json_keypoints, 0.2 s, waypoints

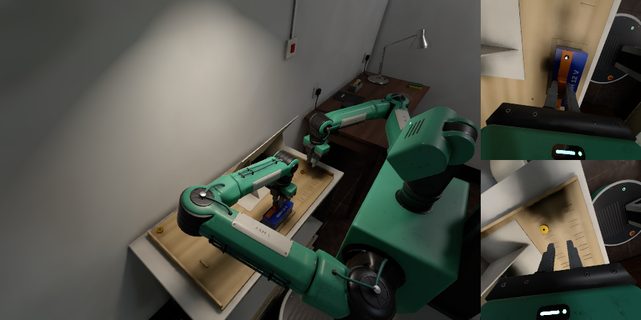R 418 -306 125, 1 0 -100, -95 31 0, 24. L 419 -17 107, 1 5 -100, -100 6 0, 13. Camera 137 567 882, 47 -59 -65, -79 -62 -1
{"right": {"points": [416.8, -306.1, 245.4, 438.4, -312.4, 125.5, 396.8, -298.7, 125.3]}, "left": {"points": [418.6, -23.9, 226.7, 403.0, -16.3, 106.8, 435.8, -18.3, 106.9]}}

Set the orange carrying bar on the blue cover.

{"right": {"points": [416.8, -306.0, 245.4, 438.5, -312.4, 125.5, 396.8, -298.7, 125.2]}, "left": {"points": [418.6, -24.3, 224.4, 405.4, -16.8, 104.5, 433.3, -18.5, 104.6]}}
